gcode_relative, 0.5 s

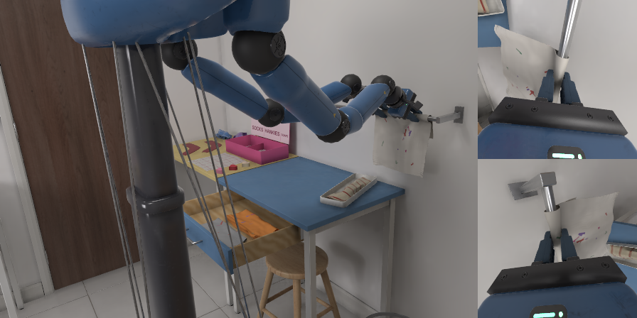R 844 -66 1134, 83 0 -56, -56 0 -83, 18. L 848 73 1132, 82 0 -57, 57 0 82, 18. Base. Camera -399 -924 1431, 48 83 -29, 85 -52 -7

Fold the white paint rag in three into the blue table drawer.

T1 G91 G1 X-2.7 Y-0.1 Z3.9 A0.0 B0.0 C0.0 S13.6
T2 G91 G1 X-2.2 Y0.2 Z1.9 A0.0 B0.0 C0.0 S13.2
